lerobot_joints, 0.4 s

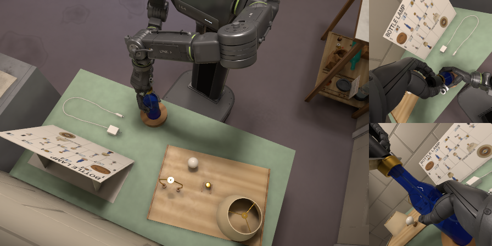R joints -12 11 -22 101 108 -16 -15, 434 -2 132, 24 97 -3, 97 -24 1, 46, tips 14 8 105, 18 67 105, 4 67 105, -10 69 102, -23 77 91. L joints 116 12 -116 104 99 -65 84, 432 -20 293, -43 4 -90, -90 3 43, 28, tips 14 -20 104, 20 -59 105, 5 -61 105, -8 -34 50, -18 -33 45. Torso joints 783. Base. Camera 789 371 1126, -33 -20 -92, -56 83 2
{"right_j1.pos": -12.4, "right_j2.pos": 11.3, "right_j3.pos": -21.7, "right_j4.pos": 100.7, "right_j5.pos": 108.5, "right_j6.pos": -16.5, "right_j7.pos": -15.2, "right_grip.pos": 57, "right_thumb_x.pos": 13.6, "right_thumb_y.pos": 7.9, "right_thumb_z.pos": 104.9, "right_index_x.pos": 18.3, "right_index_y.pos": 66.6, "right_index_z.pos": 105.3, "right_middle_x.pos": 4.3, "right_middle_y.pos": 66.8, "right_middle_z.pos": 105.2, "right_ring_x.pos": -10.4, "right_ring_y.pos": 68.6, "right_ring_z.pos": 102.2, "right_little_x.pos": -23.0, "right_little_y.pos": 77.3, "right_little_z.pos": 90.9, "left_j1.pos": 116.1, "left_j2.pos": 12.4, "left_j3.pos": -116.4, "left_j4.pos": 104.4, "left_j5.pos": 98.7, "left_j6.pos": -65.5, "left_j7.pos": 84.1, "left_grip.pos": 34, "left_thumb_x.pos": 13.8, "left_thumb_y.pos": -20.2, "left_thumb_z.pos": 104.1, "left_index_x.pos": 20.2, "left_index_y.pos": -59.4, "left_index_z.pos": 105.0, "left_middle_x.pos": 4.7, "left_middle_y.pos": -61.4, "left_middle_z.pos": 104.9, "left_ring_x.pos": -8.2, "left_ring_y.pos": -33.9, "left_ring_z.pos": 50.4, "left_little_x.pos": -17.6, "left_little_y.pos": -33.2, "left_little_z.pos": 45.5, "t1.pos": 782.9, "forward.pos": 0.0, "left.pos": 0.0, "turn_left.pos": 0.0}

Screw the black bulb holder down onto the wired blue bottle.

{"right_j1.pos": -12.4, "right_j2.pos": 11.0, "right_j3.pos": -21.3, "right_j4.pos": 100.4, "right_j5.pos": 108.8, "right_j6.pos": -17.0, "right_j7.pos": -15.6, "right_grip.pos": 39, "right_thumb_x.pos": 13.8, "right_thumb_y.pos": 36.7, "right_thumb_z.pos": 100.9, "right_index_x.pos": 17.6, "right_index_y.pos": 50.6, "right_index_z.pos": 103.3, "right_middle_x.pos": 4.7, "right_middle_y.pos": 55.6, "right_middle_z.pos": 101.7, "right_ring_x.pos": -10.4, "right_ring_y.pos": 61.5, "right_ring_z.pos": 100.6, "right_little_x.pos": -23.5, "right_little_y.pos": 77.3, "right_little_z.pos": 90.9, "left_j1.pos": 108.3, "left_j2.pos": 15.5, "left_j3.pos": -108.9, "left_j4.pos": 101.1, "left_j5.pos": 101.4, "left_j6.pos": -63.4, "left_j7.pos": 17.5, "left_grip.pos": 16, "left_thumb_x.pos": 12.8, "left_thumb_y.pos": -31.3, "left_thumb_z.pos": 101.1, "left_index_x.pos": 19.2, "left_index_y.pos": -53.4, "left_index_z.pos": 104.0, "left_middle_x.pos": 4.7, "left_middle_y.pos": -53.4, "left_middle_z.pos": 103.0, "left_ring_x.pos": -8.2, "left_ring_y.pos": -34.9, "left_ring_z.pos": 47.8, "left_little_x.pos": -17.7, "left_little_y.pos": -34.4, "left_little_z.pos": 42.9, "t1.pos": 784.0, "forward.pos": 0.0, "left.pos": 0.0, "turn_left.pos": 0.0}
